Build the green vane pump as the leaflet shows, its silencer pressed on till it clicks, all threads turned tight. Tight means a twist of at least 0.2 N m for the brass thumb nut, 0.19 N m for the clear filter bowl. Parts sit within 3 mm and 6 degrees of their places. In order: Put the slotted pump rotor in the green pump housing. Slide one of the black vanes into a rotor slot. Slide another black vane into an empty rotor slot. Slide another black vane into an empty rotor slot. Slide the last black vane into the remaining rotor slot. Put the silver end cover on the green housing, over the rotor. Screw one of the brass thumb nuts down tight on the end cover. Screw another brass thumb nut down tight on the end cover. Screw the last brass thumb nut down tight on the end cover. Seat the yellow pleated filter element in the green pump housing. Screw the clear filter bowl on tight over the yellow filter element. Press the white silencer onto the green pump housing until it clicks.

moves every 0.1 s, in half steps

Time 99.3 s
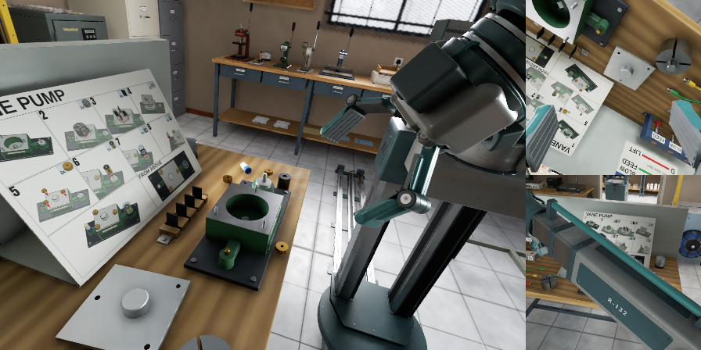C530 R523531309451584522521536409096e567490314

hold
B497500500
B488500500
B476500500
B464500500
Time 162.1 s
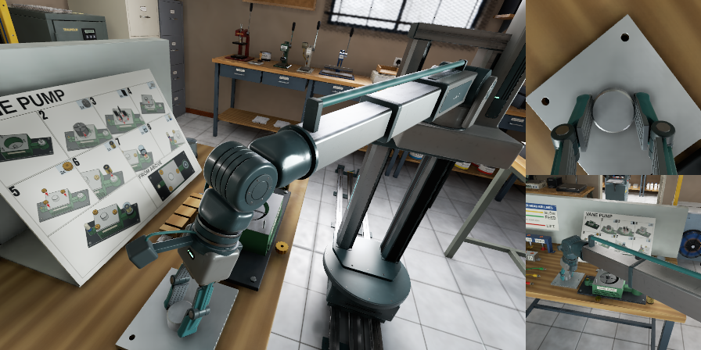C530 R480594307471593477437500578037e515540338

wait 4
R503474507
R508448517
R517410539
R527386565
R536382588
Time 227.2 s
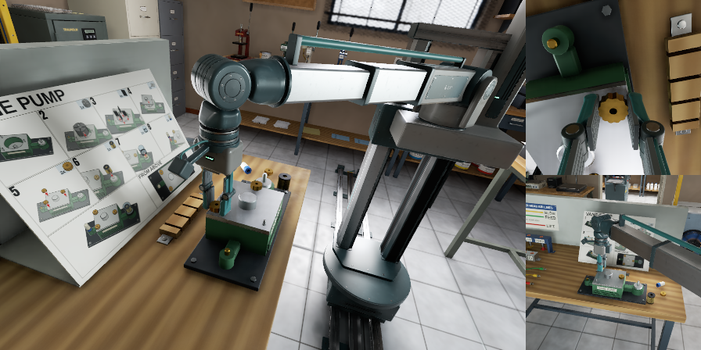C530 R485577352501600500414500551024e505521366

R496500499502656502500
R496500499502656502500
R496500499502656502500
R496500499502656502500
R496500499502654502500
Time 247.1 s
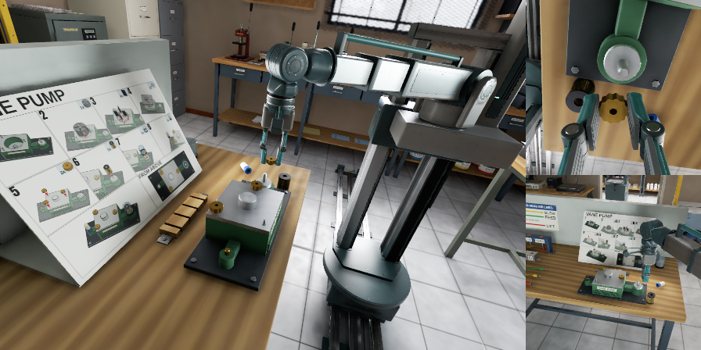C530 R512573398500600501400500494025e535518411

R490484373500356500500
R491490367500354498500
R490494363500352498500
R490494361498352498500
R490494359498352500500
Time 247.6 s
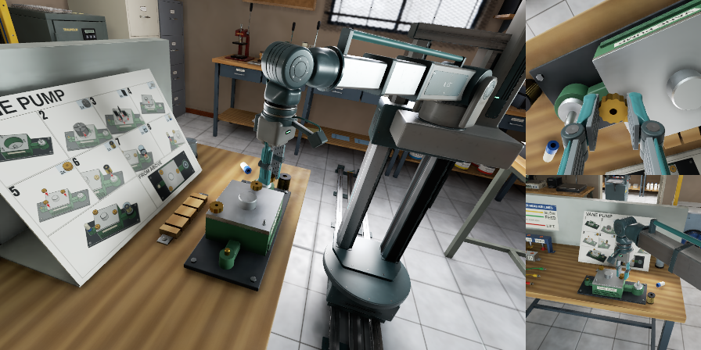C530 R511572375500600501440501420025e531516389

R490494359498354500500
R490494363498358500500
R490496373500366500500
R492506402500396500500
R495516435500430500500
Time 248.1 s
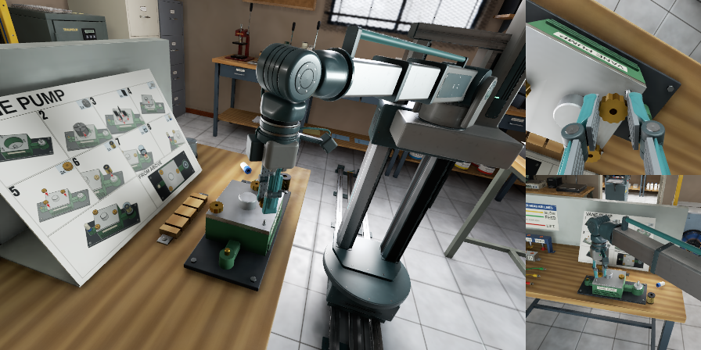C530 R509571348500600501532501405025e528515365

R499516465498462500500
hold
hold
hold
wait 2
R498508500
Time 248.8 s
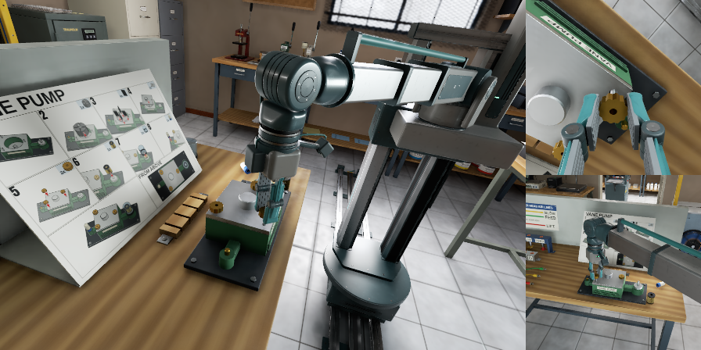C530 R509573345500600500543500410025e528517362

R498516502502500500500
R498524502
R500524500
R500518500
hold
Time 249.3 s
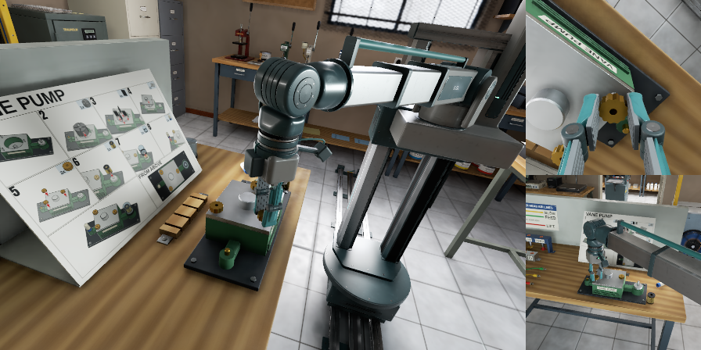C530 R509575346499600500543501410025e528519362

hold
R500508500
R500502500
R500496500
R500492500
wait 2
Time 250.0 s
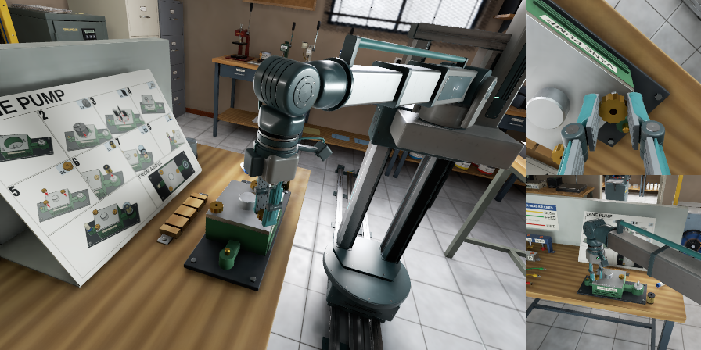C530 R509575346500600501543501410025e528518362

hold
hold
R502504498
R502510498
R502516498
R502518500
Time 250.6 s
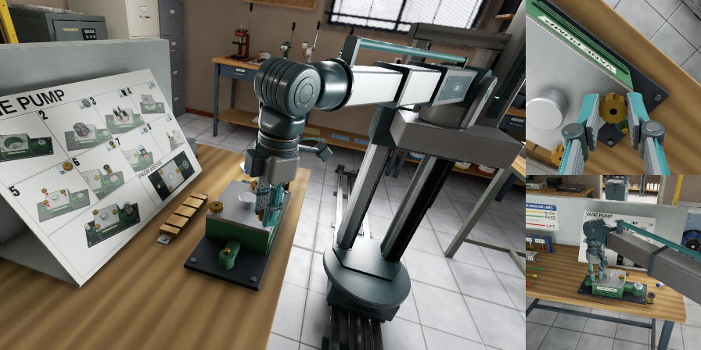C530 R509575345500600501543501410025e528519361

hold
R500508500
hold
hold
hold
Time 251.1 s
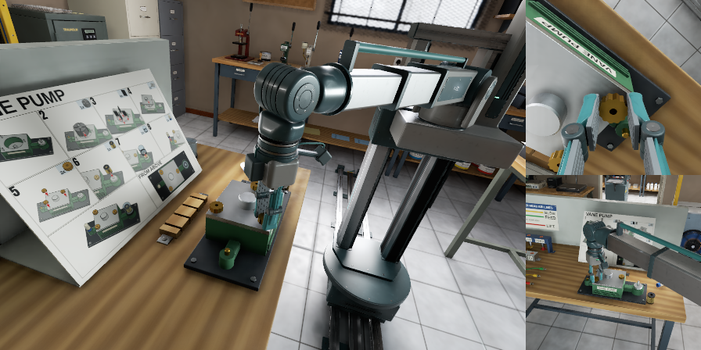C530 R509577346500600501543501410025e528521361

R500502500500546500500
R500502500500592500500
R500502498500630500500
R500502498500646500500
R498502498500652500500
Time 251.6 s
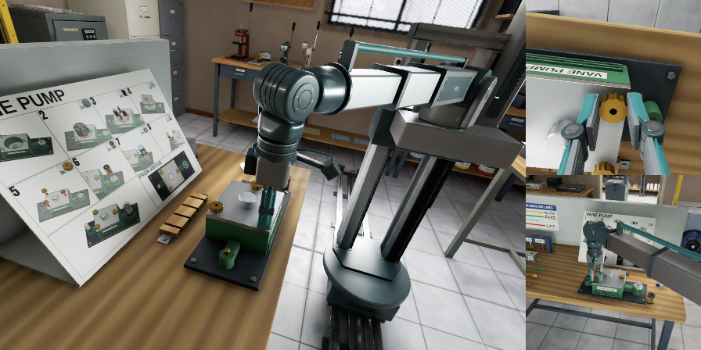C530 R509577345500600501490501401025e528521361

R498502498500654502500
R498502500500654502500
R498502500500654502500
R498502500500654502500
R498502500500654502500
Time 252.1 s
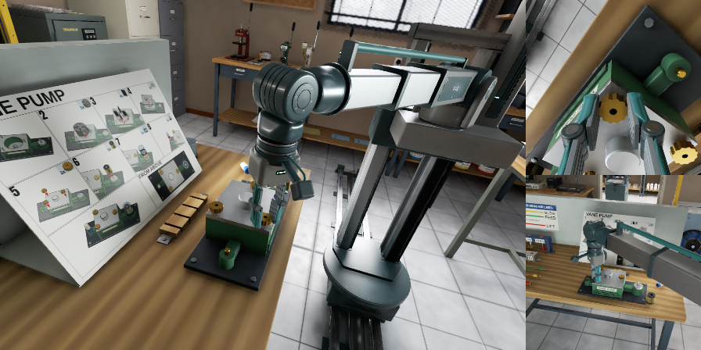C530 R509577345500600500406500466025e528521361

R498502500500654502500
R498502500500654502500
R498502500500654502500
R498502500500654502500
R498502500502654502500
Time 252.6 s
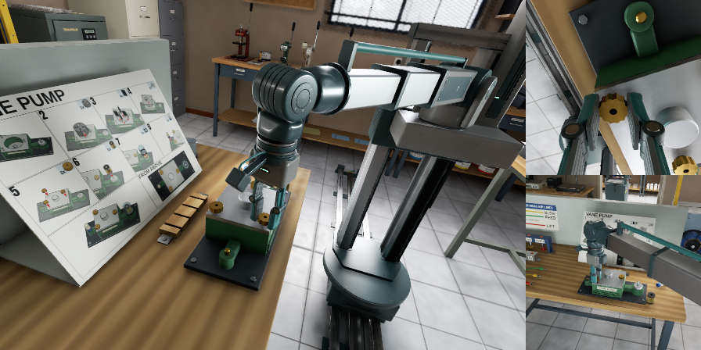C530 R509577345501600500416501554025e528521362

R498502500502654502500
R498502502502656500500
R498502502502656500500
R498502502502654500500
R500502502502654502500
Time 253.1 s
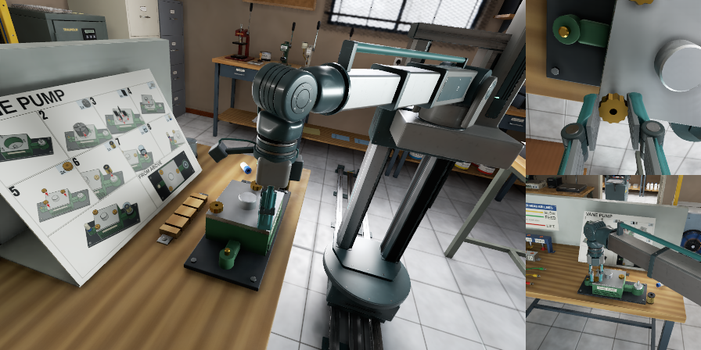C530 R509577346501600500512500599025e527521362

R500502502502654502500
R500502502502654500500
R500502502502654500500
R500502500500654500500
R500502500502654500500
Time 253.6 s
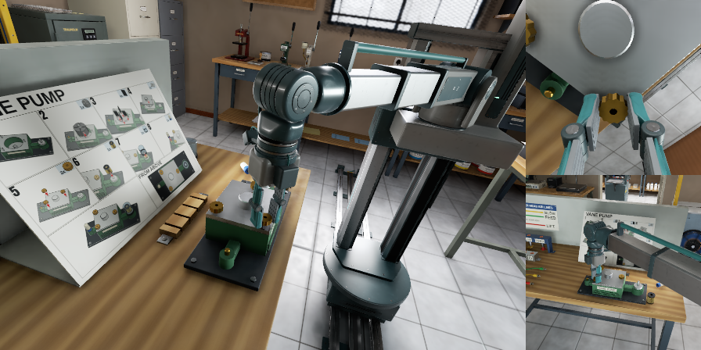C530 R509577346500600500591500542025e528521362

R500502500502656500500
R500502500502656500500
R500502500500648500500
R500502500500616500500
R500502500500578500511
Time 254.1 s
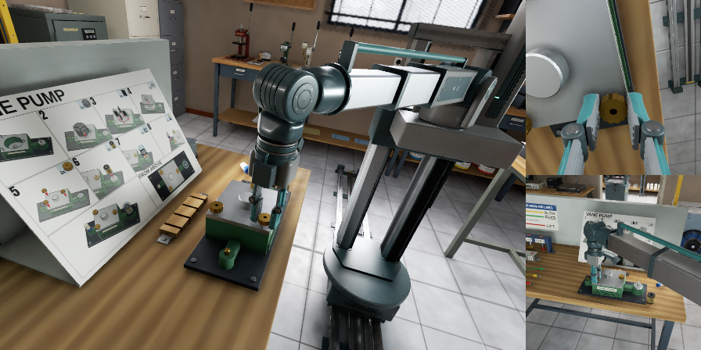C530 R509577346500600500587500451025e528521362

R500502500500542500500
hold
hold
R500500500500494500500
R500500500500454500500
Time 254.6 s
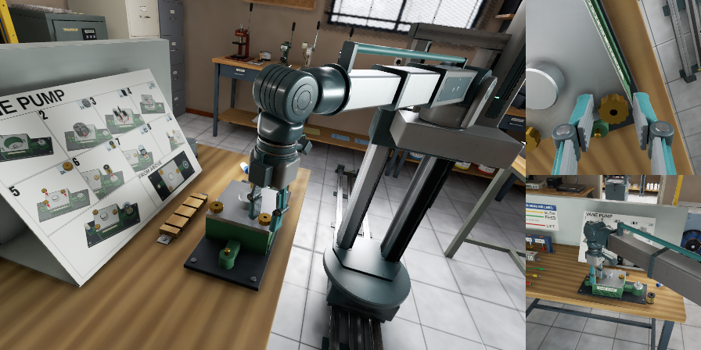C530 R509577346500600500581500442036e528521362

R500500500500410500500
R500500500500372500500
R500500500500354500500
R500498500500348500500
R500498500500346500500
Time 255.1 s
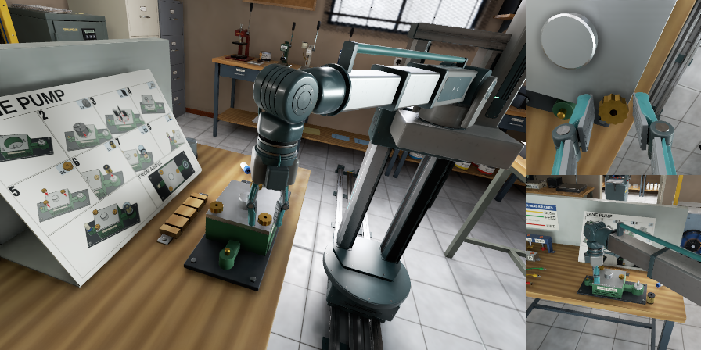C530 R509577346500600500598500522036e528521362

R500498500500346500500
R500500500500346500500
R500500500500344500500
R500500500500344498500
R500500500500344498500
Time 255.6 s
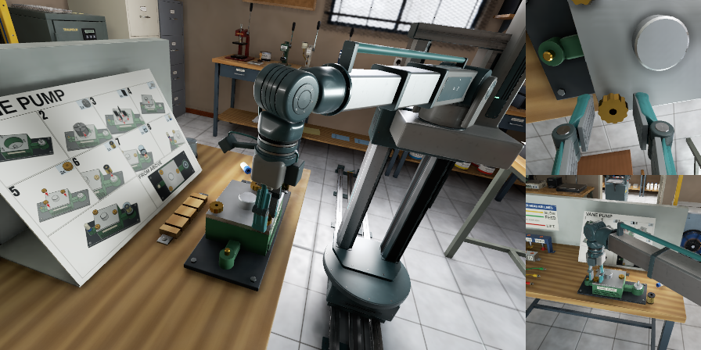C530 R509577346500600500542500591036e528521362

R500500500500346498500
R500500500500346500500
R500500500500346500500
R500498500500344500500
R500498500500344500500
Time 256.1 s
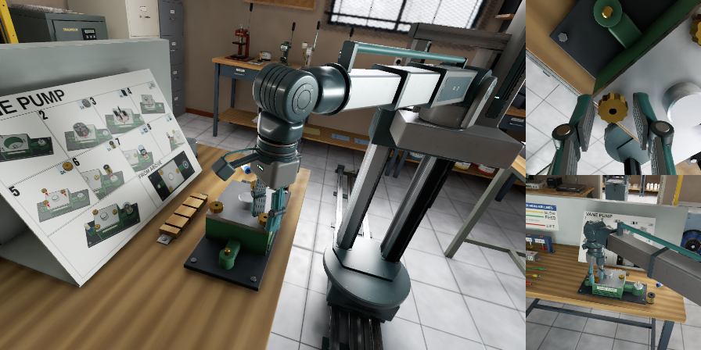C530 R509577346500600500444500583036e528521362

R500498500500344500500
R500500500500344500500
R500500500500344500500
R500500500500344498500
R500500500500346498500
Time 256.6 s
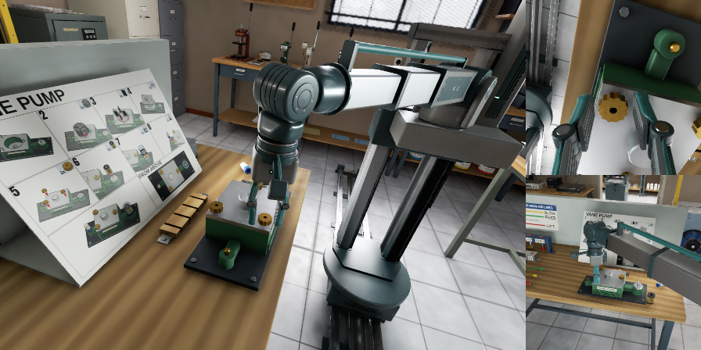C530 R509577346500600500401500484036e528521362

R500500500500346498500
R500500500500346500500
R500500500500344500500
R500498500500344500500
R500498500500344500500
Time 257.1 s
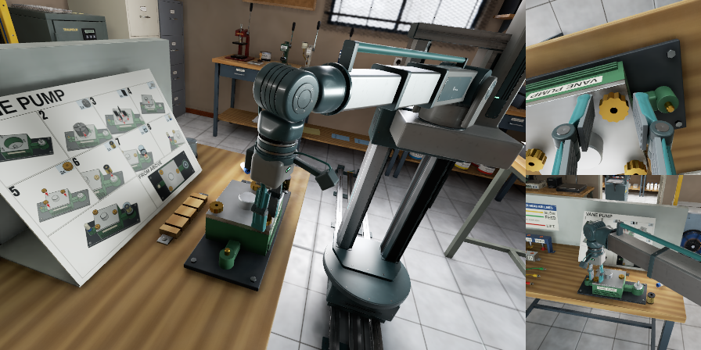C530 R509577346500600501463501407036e528521362

R500498500500344500500
R500500500500352500500
R500500500500390500500
hold
hold
